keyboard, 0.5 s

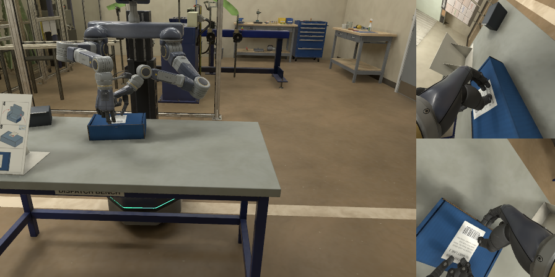R -423 488 1364, -7 85 53, 10 53 -84, 32, tips 14 23 124, 24 70 125, 6 71 125, -10 40 66, -21 39 60. L -425 510 1478, -3 94 -34, 97 10 20, 15, tips 15 -35 123, 23 -64 125, 6 -64 125, -10 -41 61, -21 -40 55. Base. Camera 601, 1 40 92, 100 -2 0

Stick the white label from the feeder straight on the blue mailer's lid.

R> a64 f10 w25 k3 L> a1 z6 thumb 0 1 0 ring 0 0 3 little 0 1 3
